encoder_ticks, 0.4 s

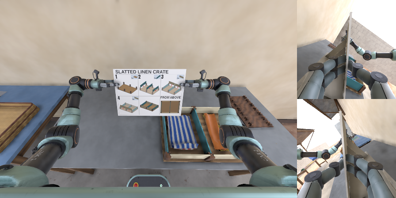R joints 41 23 58 109 -101 41, 596 -200 317, 0 100 0, 87 0 -50, 0, tips 0 -9 145, 12 4 146, -12 5 146. L joints 41 21 59 108 -101 41, 598 188 317, 0 -100 0, -87 0 50, 0, tips 0 7 144, 12 -6 146, -12 -7 146. Torso joints 722. Base. Head 0 48. Camera 132 0 702, 67 0 -74, 0 -100 0
2513,2305,2712,3292,895,2515,0,0,-9,145,12,4,146,-12,5,146,2514,2290,2717,3280,899,2518,0,0,7,144,12,-6,146,-12,-7,146,722,0,0,2048,2047,2594

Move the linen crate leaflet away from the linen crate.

2514,2305,2710,3293,893,2515,0,0,18,128,12,-18,133,-12,-17,134,2515,2290,2716,3281,898,2519,0,0,-18,128,12,16,134,-12,14,134,722,-48,90,2047,2048,2594
